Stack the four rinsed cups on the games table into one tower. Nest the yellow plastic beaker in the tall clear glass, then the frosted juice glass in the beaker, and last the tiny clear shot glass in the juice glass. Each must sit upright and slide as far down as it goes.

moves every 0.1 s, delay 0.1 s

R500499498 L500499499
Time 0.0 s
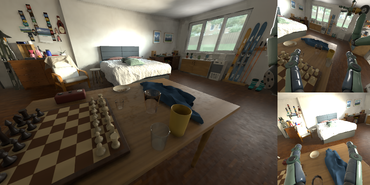C526 R552456349471507595595510528083t500451596i500549597e575513291 L453499283567507574574482435083t500550596i500451597e443540209

R500503499498500499500
R499509501494501498500
R498516502490501497500
R497522502487502496500 L499500498
R497526501485502496500
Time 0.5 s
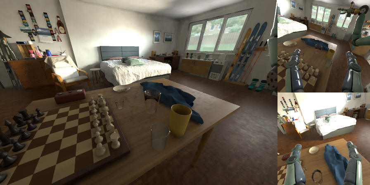C526 R551464351473522594596510525083t500450596i500549597e576512290 L453499283567507574574482435083t500550596i500451597e442540209

R497529499484502496500
R496532496483502495500
R495533493483502495500
R495535491483502495500
R495537488483502495500
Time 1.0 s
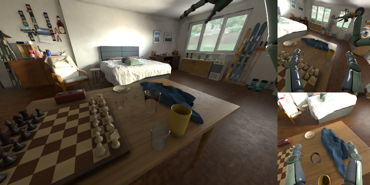C526 R549483349480553583598508518083t500450596i500549597e578514287 L453499283567507574574482435083t500550596i500451597e442540209

R495539485483502495500e510502486
R495540483483502495500e516498483
R494542480484501495500e516498482
R494544479484501496500e512501482
R494545478485502496500e511500481 L500499499
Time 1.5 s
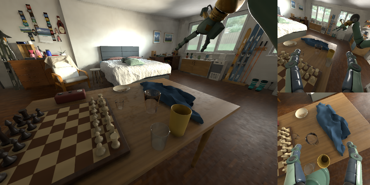C526 R546507339488578562599504513083t500450596i500549597e584515278 L453499283567507574574482435083t500550596i500451597e442540209

R494545478487502496500e507503481
R495546479488501496500e502509482
R496546480489501497500e499513481
R497545483492501498500e497512481
R497542487494501498500
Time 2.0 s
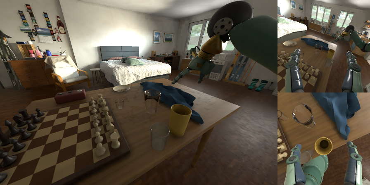C526 R544533328495590544600501510083t500450596i500549597e586519267 L453499283567507574574482435083t500550596i500451597e442540209

R498535492
R499526496499500500500
R500517497499500500500
R500508498
hold
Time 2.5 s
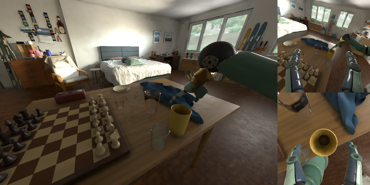C526 R543546326496591540600500509083t500450596i500549597e584523262 L453499283567507574574482435083t500550596i500451597e442540210

hold
R500499499
hold
hold
R500498498
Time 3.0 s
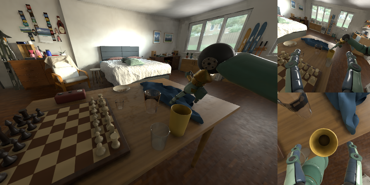C526 R543546326496591541600500509083t500450596i500549597e584523262 L453499283567507574574482435083t500550596i500451597e442540210

hold
hold
R500501499
R500510499
R500519500
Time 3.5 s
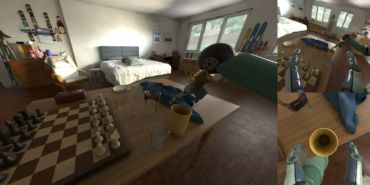C526 R543547326496591541600500509083t500450596i500549597e584523261 L453499283567507574574482435083t500550596i500451597e442540209

R500521500
R500519499
R500513498e499501498
R500507499e501499500
R500503499
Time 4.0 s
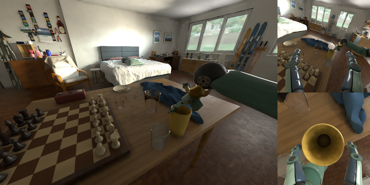C526 R543557326496591540600500509083t500450596i500549597e583525258 L453499283567507574574482435083t500550596i500451597e442540210

hold
hold
hold
Rt500508500i500488500
Rt500512500
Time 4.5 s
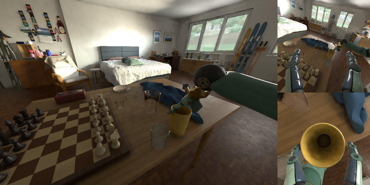C526 R543557326496591541600500509083t500452597i500547597e583525258 L453499283567507574574482435083t500550596i500451597e442540210

Rt500511500i500489500
Rt500504500i500499500
Rt500504502i500489502
Rt500510502i500479501
Rt500513502i500475501
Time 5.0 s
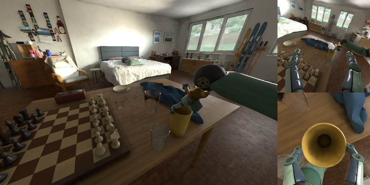C526 R543557326496591541600500509069t500459597i500539597e583525258 L453499283567507574574482435083t500550596i500451597e442540210

Rt500514501i500475499
R499494500t500516501
R497484503t500516500
R495473506500499500500
R494464507
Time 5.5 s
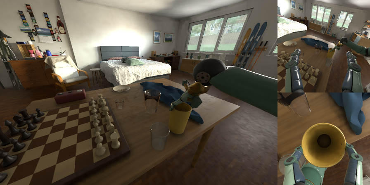C526 R542553327496591540600500510068t500460597i500539598e583525260 L453499283567507574574482435083t500550596i500451597e442540210

R492457508500499500500
R492453510500498500500
R492454510500498500500e502480535
R493459508e508470533
R495467506500499500500e509469526
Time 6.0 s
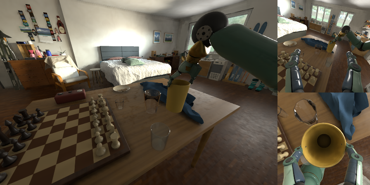C526 R538529333495591540599500513068t500460597i500539598e582519275 L453499283567507574574482435083t500550596i500451597e442540209

R496477504e508474518
R497486501e506480511
R499493500e504487506
Re503493502
hold
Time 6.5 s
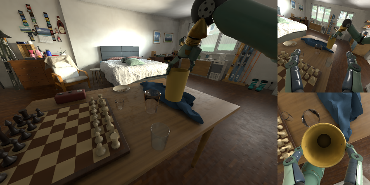C526 R537521335495591540599500513068t500460597i500539598e587506284 L453499283567507574574482435083t500550596i500451597e443540209

hold
hold
R493499508
R485499518
R478498527500499500500
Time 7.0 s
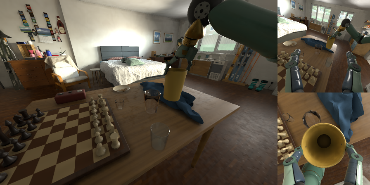C526 R534521339494591540599500513068t500460597i500539598e584505288 L453499283567507574574482435083t500550596i500451597e442540209

R474498533
R473500534501499499500
R475502531501498499500
R481508524
R487516516
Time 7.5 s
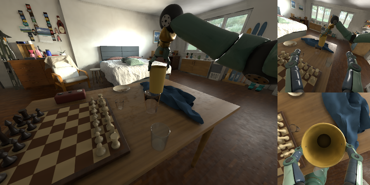C526 R522522355494591540599499516068t500460597i500539598e569508299 L453499283567507574574482435083t500550596i500451597e443540209

R494525507
R499533501
R500534499
R500531498
R500525498
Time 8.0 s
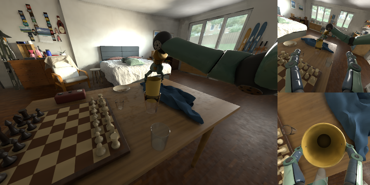C526 R519540359494591540599499516068t500460597i500539598e565514297 L454499282567507574574482435083t500550596i500451597e443540209

R500518499
R500511499
R500506499
hold
hold
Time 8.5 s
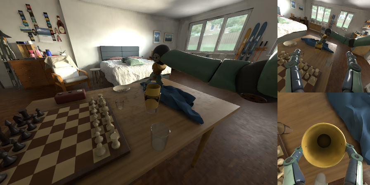C526 R519546359494591540599499516068t500460597i500539598e564516296 L454499282567507574574482435083t500550596i500451597e443540209

Rt500511501i500482500
Rt500504501i500494501
Rt500499500i500501500
Rt500497500i500503500
Rt500495500i500504501
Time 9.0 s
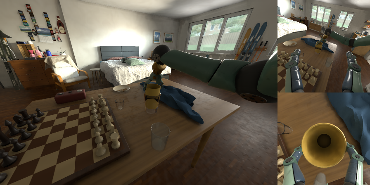C526 R519546359494591540599499516072t500458596i500542597e564516296 L454499283567507574574482435083t500550596i500451597e443540209

Rt500491500i500507500
Rt500493500
hold
R500497498
R500489496i500501500
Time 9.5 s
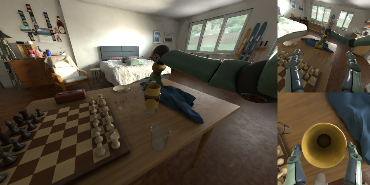C526 R519546359494591540599499516083t500450597i500549597e564516296 L454499283567507574574482435083t500550596i500451597e443540209

R500479493500499500500
R501477485500495500500e512491500
R502480477501490500500
R501487474501486501500
R501494475500483501500
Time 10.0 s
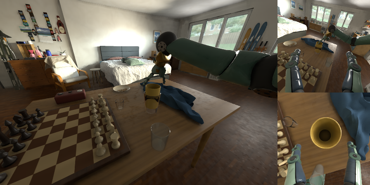C526 R519537350488591540596500529083t500450597i500549597e572513294 L454499282567507574574482435083t500550596i500451597e443540209

R501500476500482500500
R501502477500483500500
R501504478500483501500
R501505479500483501500
R501506479500483500500
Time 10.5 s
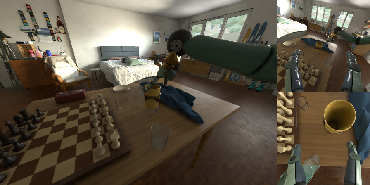C526 R520538338475591534581500559083t500450597i500549597e582509288 L454499283567507574574482435083t500550596i500451597e443540209

R501506479501482500500
R501507479501482501500
R501508479500483501500
R501510478500483500500
R501510478501483500500
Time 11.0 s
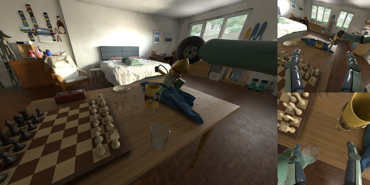C526 R520542328465590525559500581083t500450597i500549597e588504284 L453499283567507574574482435083t500550596i500451597e443540209

R501511478500483501500
R501513477500483501500
R501515476500484500500e506491497
R501516477500486500500
R501516480500491500500
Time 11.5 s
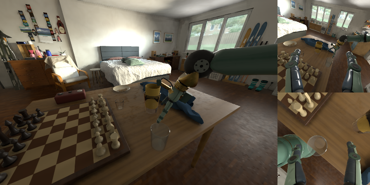C526 R520551314458590512528500596083t500450597i500549597e593498280 L453499283567507574574482435083t500550596i500451597e442540209

R501514485501496500500
R500509491
R499504496
R500502498
hold
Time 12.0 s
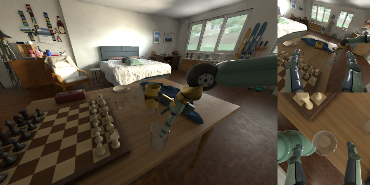C526 R520556310458590511525500597083t500450597i500549597e593500279 L453499283567507574574482435083t500550596i500451597e442540209

hold
hold
R500508500499500500500
R500517500
R499518499
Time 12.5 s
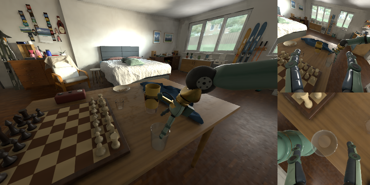C526 R520560310457590510525501597083t500450597i500549597e592503278 L453499283567507574574482435083t500550596i500451597e442540209

R500516499
R500511499
R500506499
hold
R500500499
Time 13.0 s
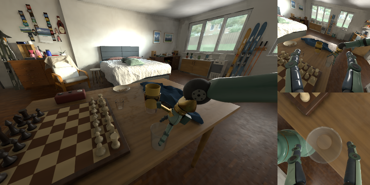C526 R520565310458590510525501597083t500450597i500549597e591507276 L453499283567507574574482435083t500550596i500451597e442540209

hold
hold
Rt500504500i500494500
Rt500513500i500488500
hold
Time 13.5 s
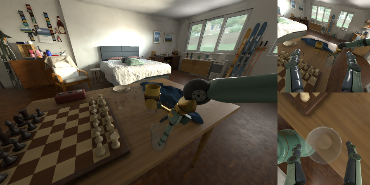C526 R520565310458590510525501597083t500452597i500546598e591507276 L453499283567507574574482435083t500550596i500451597e442540209

Rt500510499i500491499
Rt500507499i500491499
Rt500506500i500497500
Rt500497501i500497500
Rt500502501i500488500
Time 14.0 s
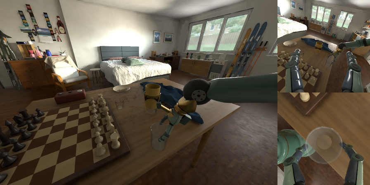C526 R520565310458590510525501597061t500464597i500536597e591507276 L453499283567507574574482435083t500550596i500451597e443540209

Rt500509501i500478498
Rt500513501i500478498
R499498499t500515500i500476496
R499489500t500518499
R500477502
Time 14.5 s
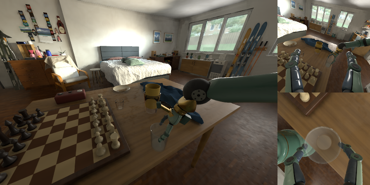C526 R520564311457590510525501597058t500463597i500533597e591506277 L453499283567507574574482435083t500550596i500451597e442540209

R500467508500503500500t500517499i500476496
R500461513500508500500
R500459516501513500500
R499460518501516500500
R499462518500517500500
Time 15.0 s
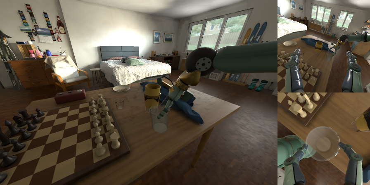C526 R520544319460590518542500591058t500464597i500533597e593496282 L453499283567507574574482435083t500550596i500451597e442540209

R499465518500517500500
R500468518500517500500
R500470518500517500500
R499471518500515500500
R499474516501513500500
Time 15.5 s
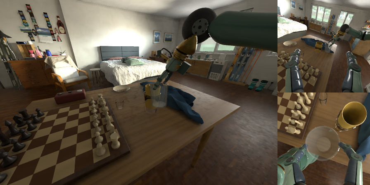C526 R520526330468590530568500573058t500463597i500533597e589497287 L453499283567507574574482435083t500550596i500451597e443540209

R499479512501509500500
R500485509500504500500
R500492504
R500496501
hold
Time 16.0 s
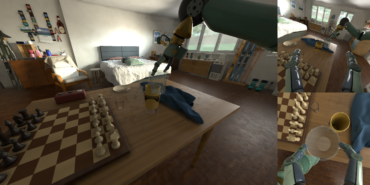C526 R520520334470590532574500567058t500463597i500533597e586498291 L454499283567507574574482435083t500550596i500451597e443540209

hold
R500499505502504500500
R500498514503508501500
R500497522504511502500
R500498527504514502500
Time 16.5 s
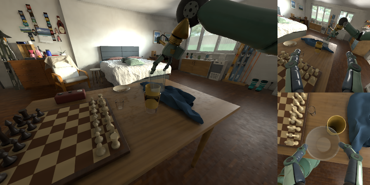C526 R520519339472588537579499561058t500463597i500533597e584499292 L453499283567507574574482435083t500550596i500451597e443540209

R499498530505516502500
R499499531506516502500
R500504528505514502500
R500510523504512501500
R500520513503508500500
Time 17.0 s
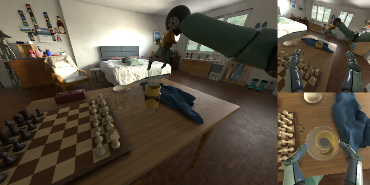C526 R520521356482584551593498536058t500463597i500533597e576505296 L454499283567507574574482435083t500550596i500451597e443540209

R500528503
R500531499
R500530499
R500524499
R500517498
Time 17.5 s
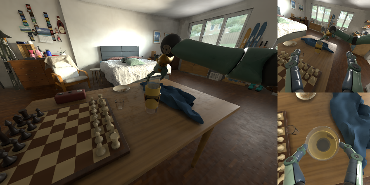C526 R521538359484583554595498532058t500463597i500533597e573512293 L454499283567507574574482435083t500550596i500451597e443540209

R500511498
R500506499
hold
hold
Rt500512500i500481498
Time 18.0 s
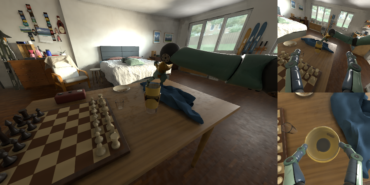C526 R521541359484583554595498532059t500463597i500533597e573513293 L454499283567507574574482435083t500550596i500451597e443540209

Rt500504500i500494500
Rt500499500i500501500
R500499498t500497500i500503500
Rt500495500i500505500
Rt500494500i500508500
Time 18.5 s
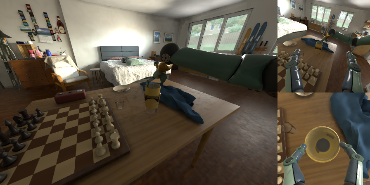C526 R521541359484583554595498532065t500460597i500536597e573513292 L454499283567507574574482435083t500550596i500451597e443540209

Rt500498500i500506500
hold
R499498499
R495490500
R489483501
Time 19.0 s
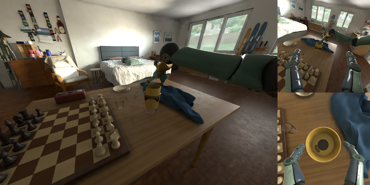C526 R520540359484583554595498532073t500457597i500541597e572513293 L454499283567507574574482435083t500550596i500451597e443540209

R476485503499498501500
R464491505499496501500
R457499506499495500500e464504516
R454506506499495500500e461504515
R454512506499494500500
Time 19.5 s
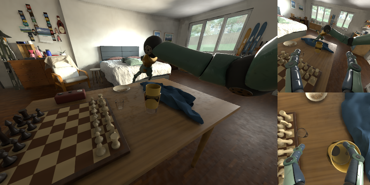C526 R500537362480584551592499538073t500458597i500541597e556515301 L453499283567507574574482435083t500550596i500451597e443540209

R456518505499494500500
R459523505499495500500
R463526505499496501500
R469529504499497501500
R477530503500498500500
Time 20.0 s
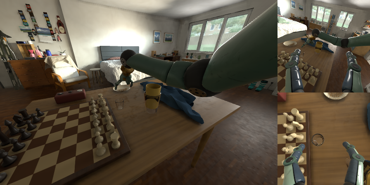C526 R480549366475585547589500546073t500458597i500541597e539517303 L454499282567507574574482435083t500550596i500451597e443540209

R486526501
R494519500
R498511499
R500505499
hold
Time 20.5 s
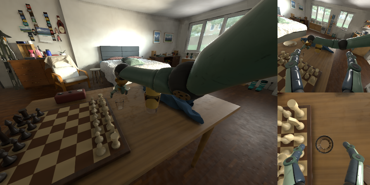C526 R474560367475585547588500547073t500458597i500541597e529518301 L454499282567507574574482435083t500550596i500451597e443540209

hold
hold
hold
hold
R502499499
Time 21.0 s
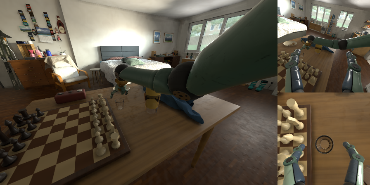C526 R474560367475585547588500547073t500458597i500541597e529518301 L454499282567507574574482435083t500550596i500451597e443540209

hold
hold
hold
R501508499
R501517500
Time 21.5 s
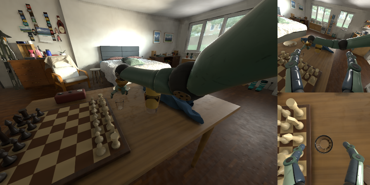C526 R475562367475585547588500547073t500458597i500541597e529518301 L454499282567507574574482435083t500550596i500451597e443540209

R500518500
R500515499
R501511498
R501506498
R501502499
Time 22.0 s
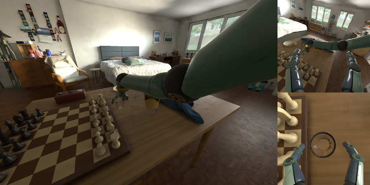C526 R475570367475585547588500547073t500458597i500541597e526519300 L454499282567507574574482435083t500550596i500451597e443540209

hold
hold
Rt500506500i500495500
Rt500512500i500489500
Ri500489500
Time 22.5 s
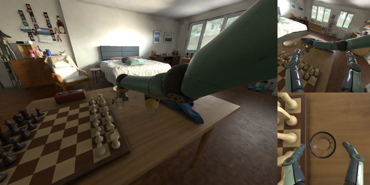C526 R475570367475585547588500547068t500461597i500539597e526519300 L454499282567507574574482435083t500550596i500451597e443540209

Rt500508500i500489500
Rt500504500i500489500
Rt500504500i500495500
Rt500505500i500495500
Rt500498500i500494499
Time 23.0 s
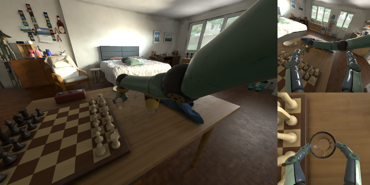C526 R475570367475585547588500547045t500471597i500526597e526519300 L454499282567507574574482435083t500550596i500451597e443540209

Rt500503500i500485497
Rt500510499i500478494
R500497499t500513499i500481495
R501488499t500518497i500479494
R502476499e511496505
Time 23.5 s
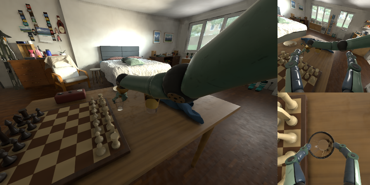C526 R475569367475585547588500547042t500469597i500522596e526519300 L454499282567507574574482435083t500550596i500451597e443540209

R505465498e516494507
R509457497t500516497i500478493
R515453496500502500500
R520452496500503500500
R525455495500505500500
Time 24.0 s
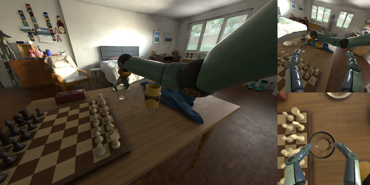C526 R481546366476585547589500545041t500471596i500523597e538516303 L454499282567507574574482435083t500550596i500451597e443540209

R531458495500507500500
R536463494500509500500e528490503
R540468493500510500500
R544473492500511500500
R545479492500512500500
